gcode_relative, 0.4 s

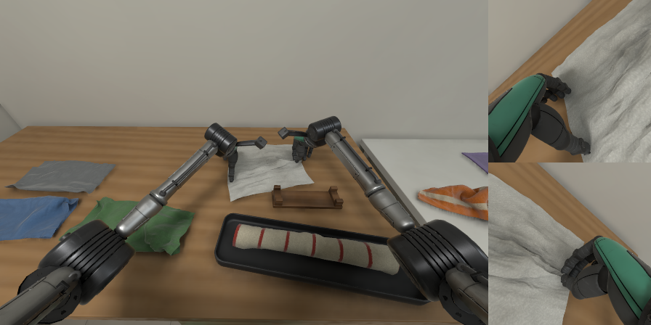R 684 -195 874, 1 0 -100, 100 0 1, 0, tips 16 42 123, 22 55 125, 4 55 125, -13 50 122, -27 52 109. L 638 43 874, 2 0 -100, -100 0 -2, 88, tips 16 7 124, 21 -96 126, 4 -96 125, -13 -97 122, -27 -96 106. Base. Head 0 35. Camera 127 0 1337, 76 0 -65, 0 -100 0

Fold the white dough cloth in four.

T1 G91 G1 X0.0 Y0.0 Z0.0 A0.0 B0.0 C0.0 S0.6
T2 G91 G1 X-0.4 Y0.3 Z4.4 A-0.1 B0.0 C-2.2 S65.5
T2 M100 (thumb) 0.8 -17.4 1.7
T2 M100 (index) 0.0 10.7 0.1
T2 M100 (middle) 0.2 13.3 -0.1
T2 M100 (ring) -0.1 12.0 -0.6
T2 M100 (little) -0.3 10.1 2.8
